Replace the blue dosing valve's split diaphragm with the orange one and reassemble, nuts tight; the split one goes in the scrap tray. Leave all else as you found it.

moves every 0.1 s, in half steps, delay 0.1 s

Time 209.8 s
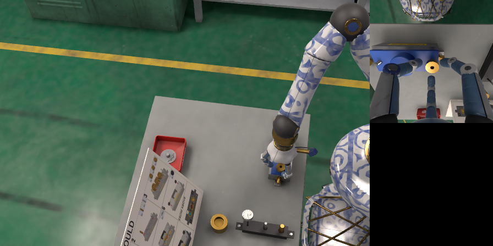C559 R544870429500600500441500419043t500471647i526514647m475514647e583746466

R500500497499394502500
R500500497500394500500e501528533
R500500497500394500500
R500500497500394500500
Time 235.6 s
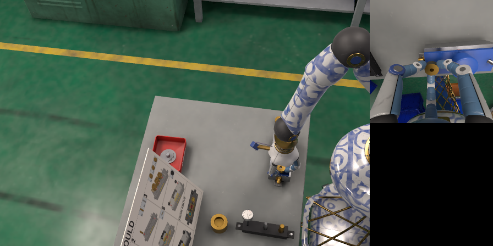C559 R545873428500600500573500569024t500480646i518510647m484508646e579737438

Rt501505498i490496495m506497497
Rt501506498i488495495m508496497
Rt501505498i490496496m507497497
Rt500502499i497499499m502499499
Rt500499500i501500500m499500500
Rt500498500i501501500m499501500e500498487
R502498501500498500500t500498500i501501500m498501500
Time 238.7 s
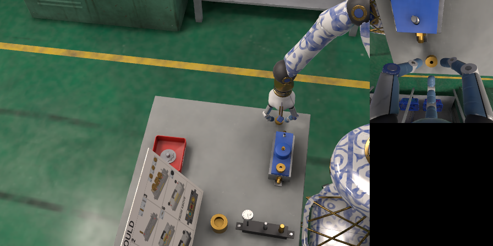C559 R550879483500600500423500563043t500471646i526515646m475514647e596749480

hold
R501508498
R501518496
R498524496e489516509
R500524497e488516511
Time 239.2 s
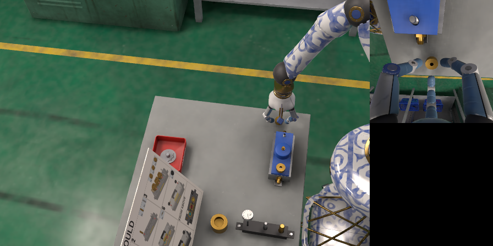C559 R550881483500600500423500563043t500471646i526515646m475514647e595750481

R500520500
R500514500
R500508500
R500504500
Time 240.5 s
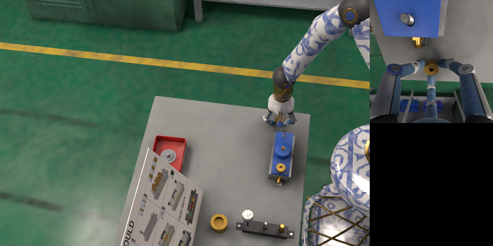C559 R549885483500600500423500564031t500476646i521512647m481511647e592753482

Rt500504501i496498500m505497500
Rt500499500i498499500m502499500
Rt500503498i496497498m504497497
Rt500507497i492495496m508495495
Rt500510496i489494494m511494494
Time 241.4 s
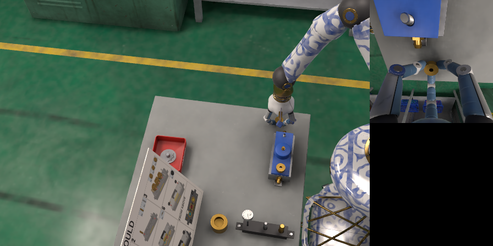C559 R549886483500600500423500564024t500479646i518510646m484509646e592753482

R500488500
R500480500
R500472500500496500500
R500458500500478500500
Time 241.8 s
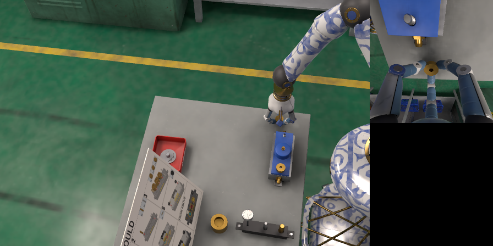C559 R549883483500600500423500564024t500479646i518510646m484509646e594752482

R500446500500456500500
R501440498498434499500
R500440497498418499500e553486509
R500446487497412500500e549490508
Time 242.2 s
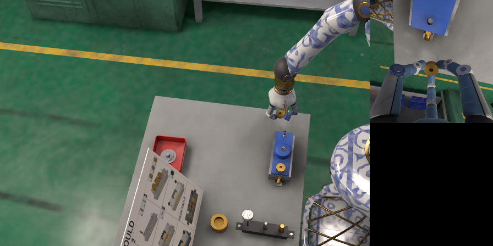C559 R550873482500600500408500538024t500479646i518510646m484509646e601747481

R501452474499412502500i491493495e540490503
R501466459500412500500e526492501
R502478449498412499500e513498503
R503490442498412499500e503504505
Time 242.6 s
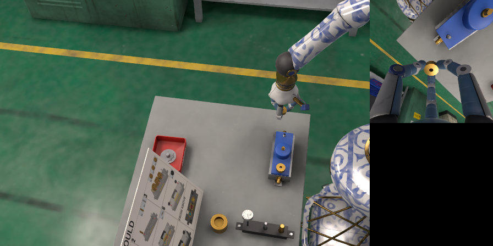C559 R550863477499600501403500475024t500479646i518510646m484509646e610744481

R503500442498414499500e498510509
R503506444500426500500e491512508
R502510452500442500500e486512507
R503514469497466500500e485510505
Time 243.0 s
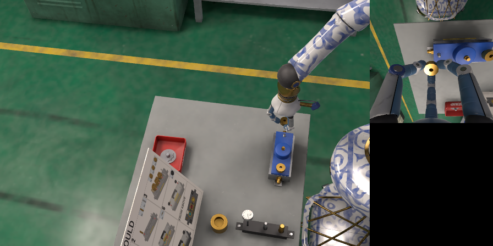C559 R550862465500600501435500424024t500479646i518510646m485509646e609746482

R502514486e489508504
R501508496e493504502
Re497502500
R500500500
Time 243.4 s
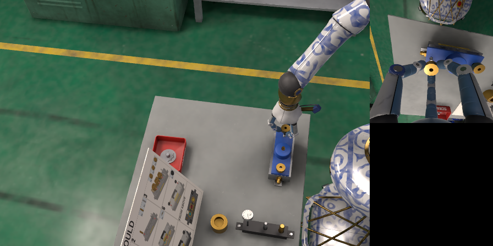C559 R551865461500600500447500415024t500479646i518510646m485509646e607747483

hold
hold
R500504500
R502510501
R502514501m509493495
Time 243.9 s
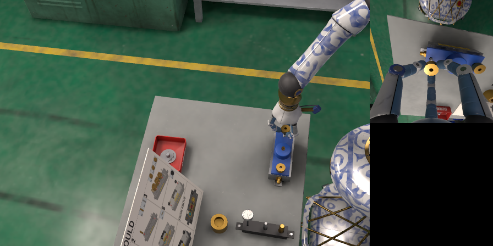C559 R551866461500600499447500415024t500479646i518510646m485509646e606747483

R500512500
R501512498
R500512500
R500512500
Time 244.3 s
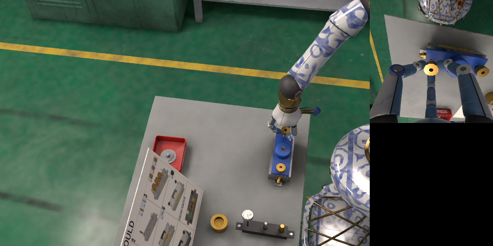C559 R551869461500600499447500415024t500479646i518510646m484509646e605749484

R500512500
R500510500
R500508500
R500506500
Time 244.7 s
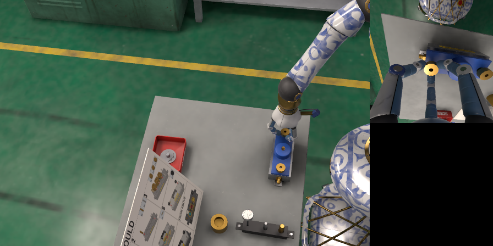C559 R551871461500600499447499415024t500479646i518510646m484509646e603750485

R500504500
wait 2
Rt500504498i495497498m505497498
R503500500500498500500t500499500i500499500m501500500
Ri501500500m499500500
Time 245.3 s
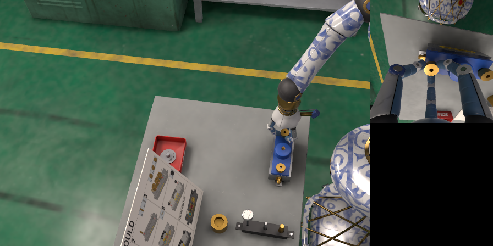C559 R551872461500600500447500415024t500479646i518510646m484509646e602751485

R500500500500496500500t500498500i502501500m499500500
R500496500500484500500t500498500i502501500m499501500e506506508
R500492500500466500500t500497500i503501500m498501500
R500494500500438500500t500494500i505503500m492505499
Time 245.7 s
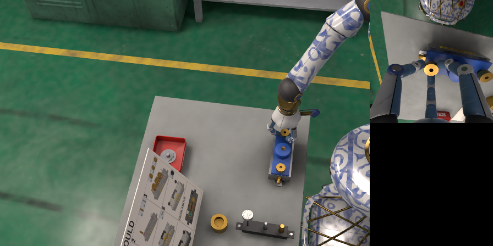C559 R551872461500600500452500412029t500477646i520512646m482510647e603751485

R500496500500416500500m493504500e513520522
R498496499500404500500
R500496500500398500500i502501500
R500498497500396500500m499501500e515526523
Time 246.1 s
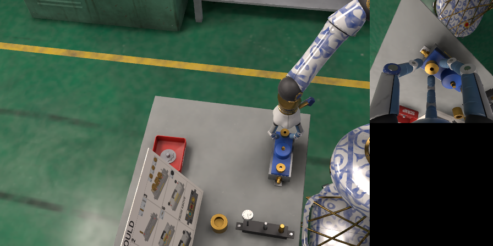C559 R551870461500600500506500400041t500471646i524514646m476514647e606754489

R500498497499396502500
R501498498499396502500
R503500497500396500500e509524521
R503502497500396500500
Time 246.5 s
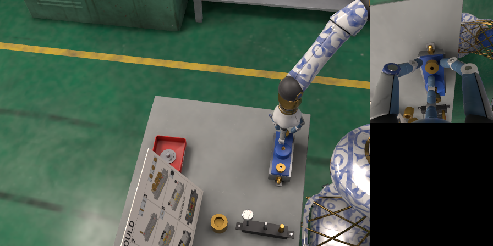C559 R551870460500600500573500432042t500471646i525515646m475514647e608759493

R501502498500396500500e508526518
R503502500500398500500
R503504500500404500500
R503506500500426500500e505520512
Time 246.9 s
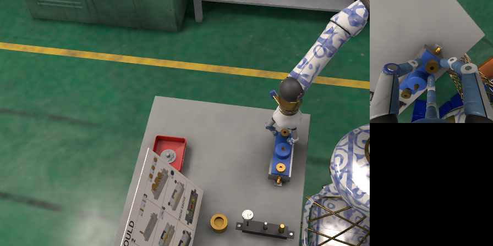C559 R552870460500600500600500500042t500471646i525515646m475514646e610765497

R502506501500450500500
R502504501500474500500
R500502500
hold
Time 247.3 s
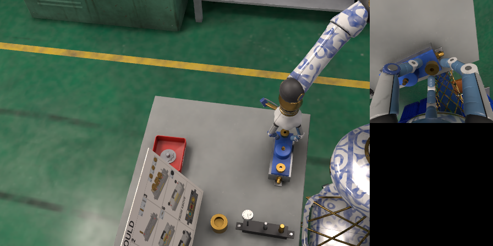C559 R552871460500600500592500540042t500471646i525515646m475514646e611768499

hold
Rt500502500i498499500m502499500
Rt500504500i496498500m504498500
hold
Rt500504500i496498500m504498500
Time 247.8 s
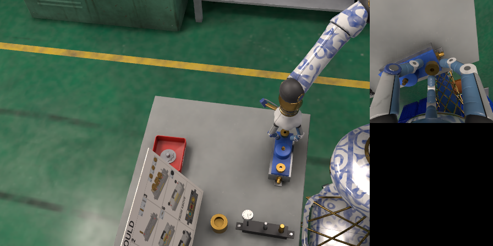C559 R552872460500600500592500540037t500474646i523513646m477513646e611768499

Rt500504500i496498500m504498500
Rt500504500i496498500m504498500
Rt500504500i501500500m504498500
Rt500504500i501500500m504497500
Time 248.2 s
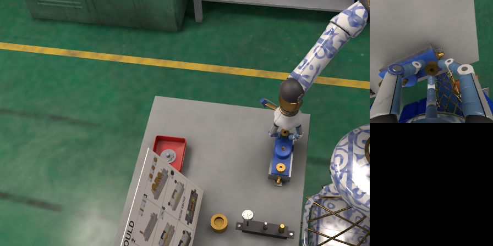C559 R552872460500600500592500540029t500478646i520512647m481511646e611768499

Rt500499500m504497500
Rm504497500
Rt500503499i497498499m502498499
Rt500507498i492496497m506496496
R500500500500504500500i493496497
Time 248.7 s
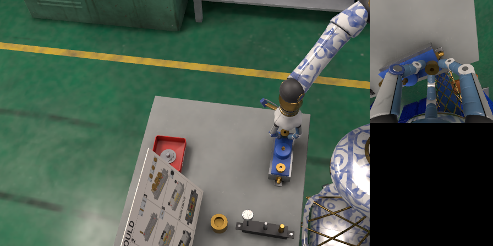C559 R552872460500600500592500540026t500479646i521512647m484509647e611768499

R500500500500522500500t500506498i493496497m507496496
R500502500500546500500t500506498
R497502500500574500500e492490494
R497500500500596500500m506495497
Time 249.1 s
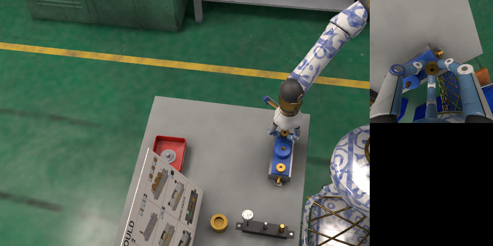C559 R552872460500600500598500518025t500480646i520511646m485509646e610767498

R497500500500608500500t500507497i492496497m507494496e490482487
R499500502500610500500t500508497i490495496m508494496
R499500502500608500500t500509496m509493495e492478485
R497500503501608498500i489495495
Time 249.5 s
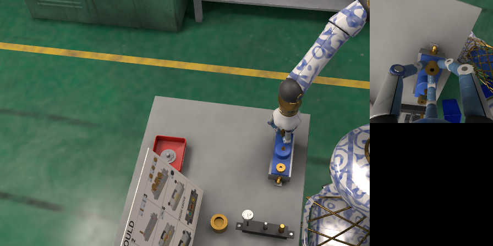C559 R551872460500600500583500443024t500480646i519511646m485509646e608763496

R499500502501608498500i490495496e487480484
R500500503500610500500
R500500503500610500500
R500500503500610500500e487476478
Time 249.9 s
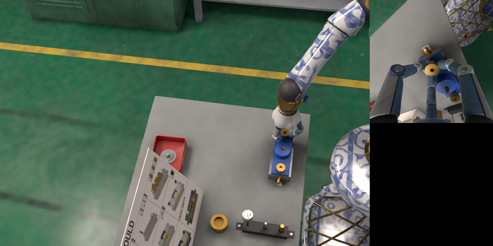C559 R551872461500600500517500402024t500481646i519512646m485509646e606758492

R500500503500608500500
R502500501500608500500e488478477
R502500501501610498500
R502500501501608498500
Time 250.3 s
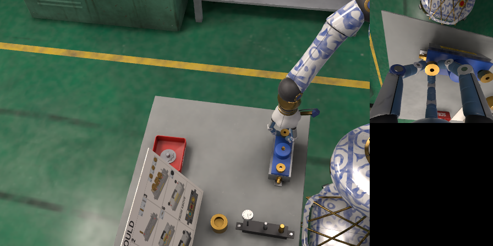C559 R551872461500600500441500419024t500480646i519512646m485509646e604752487

R502500501500608500500e488476471
R504500501500610500500
R503500500500610500500e486478470
R503500500501608498500
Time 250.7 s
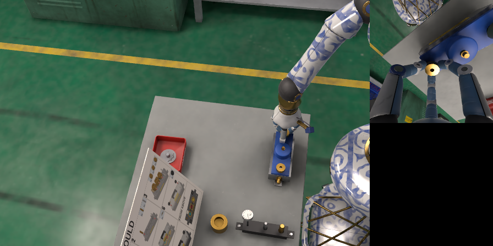C559 R551872461500600500401500485024t500481646i519512646m485509646e600747480

R503500500500608500500
R504500498500610500500e485480466
R503500497501610498500
R503500497501608498500e482484466
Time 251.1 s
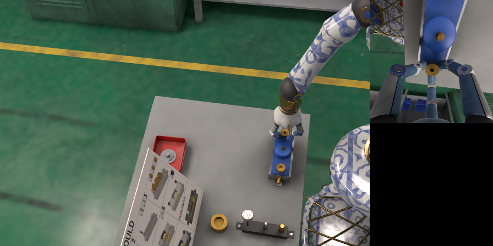C559 R552872461500600500421500561024t500481646i519512646m485509646e597743473

R503500497503608500500
R503500497503608500500
R500498497501608498500e483488467
R500500497500610500500
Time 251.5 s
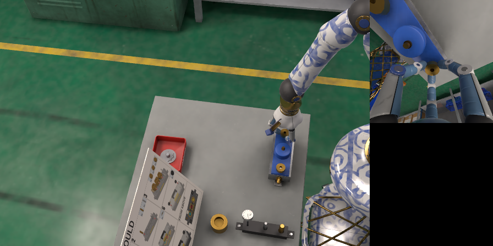C559 R552872461500600500487500599024t500481646i519512646m485509646e593739465

R500500497502608501500
R500498497503608500500
R500498497501608498500e485494471
R498500499501608498500
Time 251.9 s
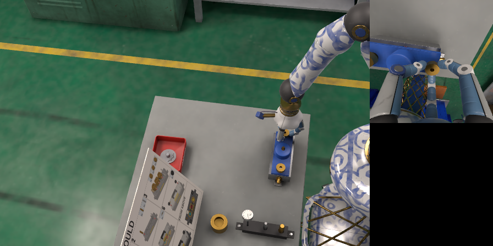C559 R552872460500600500554500584024t500481646i519512646m485509646e589737458

R498500499501608498500
R498498499503606500500e478494452
R498498499502590501500e476496448
R498498499500566500500e479498453
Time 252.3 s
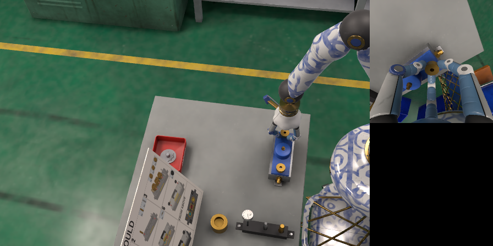C559 R551872460500600500599500512024t500480646i519511646m485509646e585736451

R500498500500536500500i489496496m508493496
R500498500
R500498500501502498500
hold
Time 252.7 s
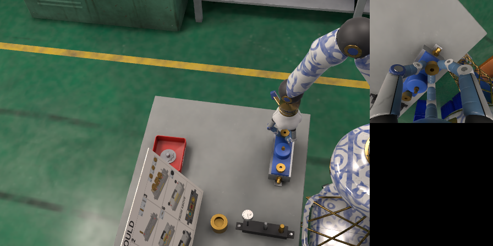C559 R551872460500600500599500489024t500480646i519512646m485509646e583736445

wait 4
R501498498
hold
hold
Rt500505498i495497498m504496498
Rt500501500i499500500m500500501
R501498498500498500500t500499500i501501500m499501500
R500496500500496500500t500499500i501501500m499501500e499498492
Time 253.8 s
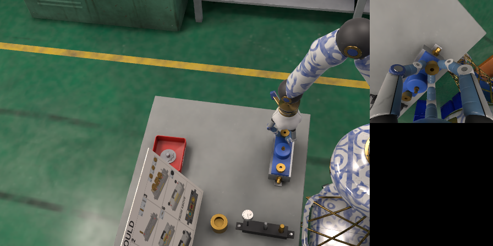C559 R551872460500600500599500489026t500479647i520512647m484509647e582736444

R500494500500482500500t500498499i502501499m498501499e502496494
R500492500499464502500t500498500i502501500m497501500
R501494498499440502500t500493500i506503500m491505500
R502496501500418500500i507503500
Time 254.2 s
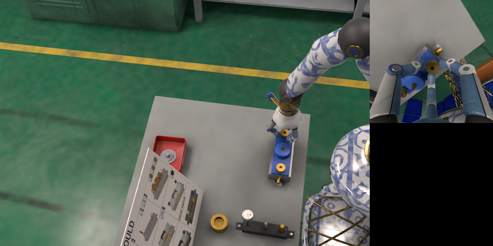C559 R551871460500600500600500508031t500477646i522514646m482511646e583735444

R502498501498400499500i504501500
R502498501498390499500i500499500
R503498503499388502500
R503498503499388502500
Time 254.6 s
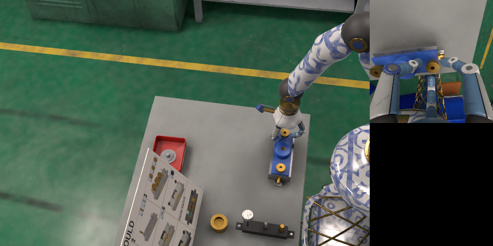C559 R551870460500600500568499573044t500471646i526515647m475515647e586735448

R503498503497388500500e520504538
R500500503497388500500
R500500503497388500500
R500500503500388500500
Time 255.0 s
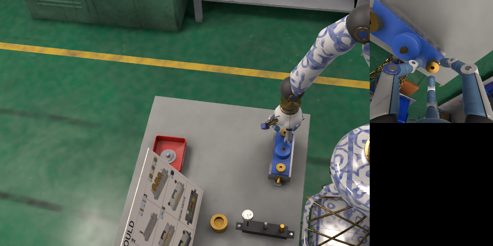C559 R552870460500600500492500600043t500471646i525515647m474515647e590735455

R499500504500388500500e519510537
R500500503497388500500
R497500503497388500500
R497500500500388500500
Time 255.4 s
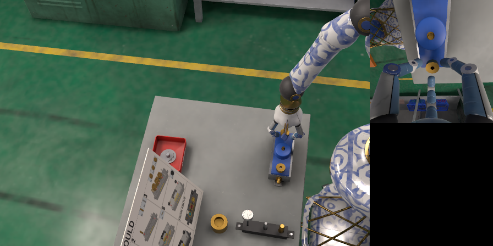C559 R552870461500600500421500562043t500471646i525515647m474515647e593737462

R497500500500386500500
R497500500497386500500e519518542
R497500500497388500500
R497500500500388500500
